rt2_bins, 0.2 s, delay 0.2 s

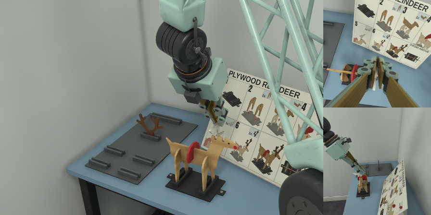R 464 -464 254, 1 -53 -85, -100 -3 0, 5. Camera -16 448 845, 53 -71 -47, -82 -56 -8

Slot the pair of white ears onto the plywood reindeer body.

0 128 128 126 128 128 128 255
